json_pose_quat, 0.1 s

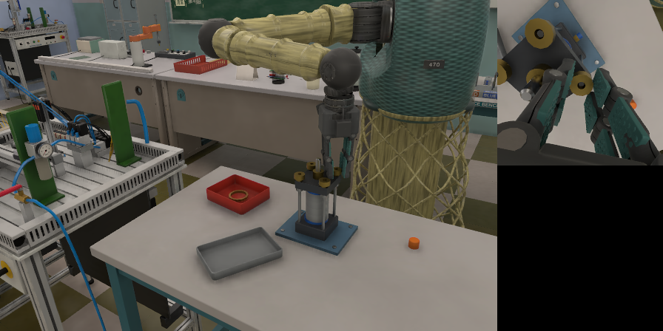R 699 -283 178, 0 0 -100, -25 97 0, 23. Base. Camera 1600 -281 607, -88 -21 -43, -21 98 -5
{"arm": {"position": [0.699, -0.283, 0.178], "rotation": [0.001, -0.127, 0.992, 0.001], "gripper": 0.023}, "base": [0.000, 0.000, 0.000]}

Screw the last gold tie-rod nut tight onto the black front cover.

{"arm": {"position": [0.696, -0.283, 0.177], "rotation": [-0.001, 0.097, 0.995, 0.003], "gripper": 0.010}}
